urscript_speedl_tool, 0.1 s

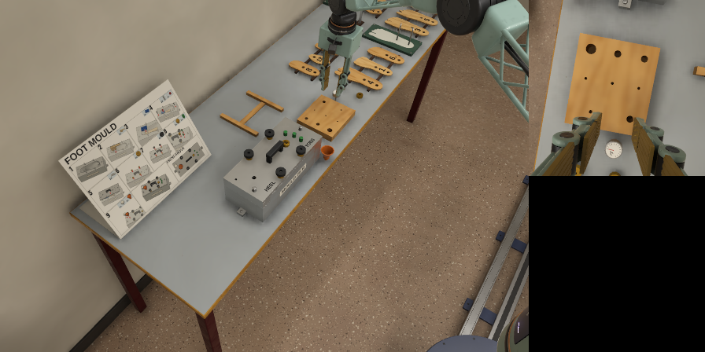R 251 1069 1259, 0 100 -2, -83 1 55, 46. Base. Camera 1187, 0 79 62, 100 -1 0

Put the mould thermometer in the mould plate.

speedl(in_tool([-0.151, 0.005, 0.059, 0.00, 0.00, 0.00]), a=5)
rq_move(189)
set_base([0.000, 0.000, 0.00])
